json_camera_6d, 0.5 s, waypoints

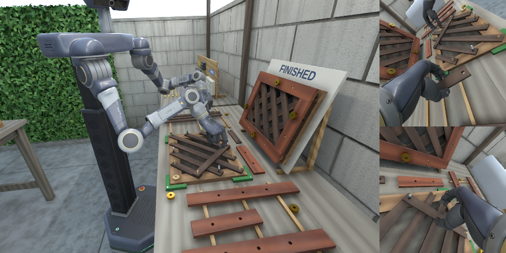R 121 78 837, 8 88 47, 82 21 -53, 40, tips 15 19 124, 24 74 126, 7 75 125, -10 41 61, -22 39 56. L 88 -83 1160, 4 90 44, -30 -41 86, 25, tips 15 -26 124, 24 -67 125, 6 -67 125, -10 -43 56, -22 -42 51. Base. Camera 536, -4 -90 -43
{"right": {"position": [0.121, 0.078, 0.837], "rotation": [0.565, -0.430, 0.704, 0.821, 0.209, -0.531], "gripper": 0.040, "thumb": [0.015, 0.019, 0.124], "index": [0.024, 0.074, 0.126], "middle": [0.007, 0.075, 0.125], "ring": [-0.010, 0.041, 0.061], "little": [-0.022, 0.039, 0.056]}, "left": {"position": [0.088, -0.083, 1.160], "rotation": [-0.952, 0.171, -0.255, -0.304, -0.406, 0.862], "gripper": 0.025, "thumb": [0.015, -0.026, 0.124], "index": [0.024, -0.067, 0.125], "middle": [0.006, -0.067, 0.125], "ring": [-0.010, -0.043, 0.056], "little": [-0.022, -0.042, 0.051]}, "base": [0.000, 0.000, 0.000]}

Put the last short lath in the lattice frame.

{"right": {"position": [0.221, -0.005, 0.986], "rotation": [0.195, -0.433, 0.880, 0.980, 0.048, -0.193], "gripper": 0.040, "thumb": [0.015, 0.019, 0.124], "index": [0.024, 0.074, 0.126], "middle": [0.007, 0.074, 0.125], "ring": [-0.010, 0.041, 0.065], "little": [-0.021, 0.039, 0.060]}, "left": {"position": [-0.066, -0.019, 1.041], "rotation": [-0.836, 0.253, -0.487, -0.548, -0.340, 0.764], "gripper": 0.011, "thumb": [0.017, -0.039, 0.121], "index": [0.023, -0.061, 0.124], "middle": [0.006, -0.062, 0.123], "ring": [-0.010, -0.043, 0.056], "little": [-0.021, -0.041, 0.051]}, "base": [0.000, 0.000, 0.000]}
